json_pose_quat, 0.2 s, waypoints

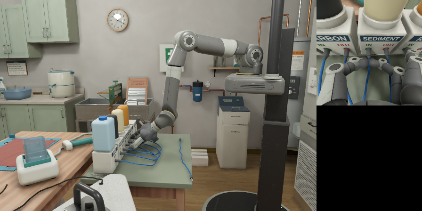R 633 344 772, 75 15 -65, 22 -98 2, 0, tips 0 -13 158, 30 104 172, 0 8 160, -30 102 173. Camera -17 1428 1276, 40 -89 -21, -92 -40 -2
{"arm": {"position": [0.633, 0.344, 0.772], "rotation": [0.037, -0.902, -0.102, -0.417], "gripper": 0.000, "thumb": [0.000, -0.013, 0.158], "index": [0.030, 0.104, 0.172], "middle": [0.000, 0.008, 0.160], "ring": [-0.030, 0.102, 0.173]}}

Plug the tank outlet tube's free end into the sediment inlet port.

{"arm": {"position": [0.629, 0.348, 0.789], "rotation": [0.044, -0.907, -0.099, -0.407], "gripper": 0.017, "thumb": [0.000, -0.022, 0.158], "index": [0.030, 0.121, 0.160], "middle": [0.000, 0.020, 0.160], "ring": [-0.030, 0.121, 0.160]}}
